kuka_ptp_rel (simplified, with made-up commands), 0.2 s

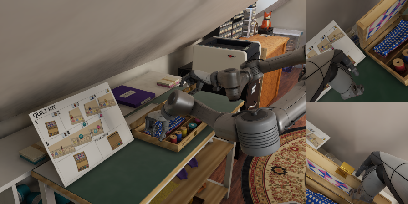R joints 65 13 -76 102 -11 -99 92, 646 144 217, 62 0 -78, 78 0 62, 23, tips 14 23 134, 16 78 135, 7 47 81, -11 43 71. L joints 25 82 -40 117 48 -44 44, 611 452 117, 9 -1 -100, -98 18 -9, 15, tips 15 -29 134, 16 -73 135, 7 -47 80, -11 -44 71. Torso joints 676. Base. Camera 25 1358 738, 51 -76 -40, -83 -55 0

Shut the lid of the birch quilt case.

R: PTP_REL {A1 -3.31, A2 -0.94, A3 -7.36, A4 -1.20, A5 -9.84, A6 -1.75, A7 5.31}
R: GRIP(22.0)
L: PTP_REL {A1 -0.04, A2 -0.09, A3 -0.03, A4 -0.08, A5 -0.08, A6 0.04, A7 -0.02}
L: GRIP(15.6)
SET_torso({t1 0.9})
